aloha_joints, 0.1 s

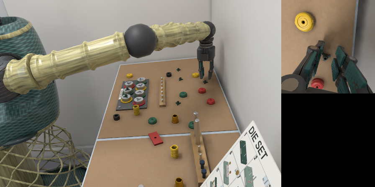R joints 101 13 64 61 -68 -76 -13, 940 -9 43, -1 0 -100, 83 -56 -1, 28. Torso joints 532. Base. Camera 447 -1187 676, 10 87 -49, 97 -19 -13
[1.765, 0.225, 1.121, 1.072, -1.194, -1.320, -0.227, 0.25, 0.532, 0.000, 0.000, 0.000]

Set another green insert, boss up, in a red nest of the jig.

[1.755, 0.225, 1.110, 1.077, -1.196, -1.302, -0.224, 0.15, 0.532, 0.000, 0.000, 0.000]
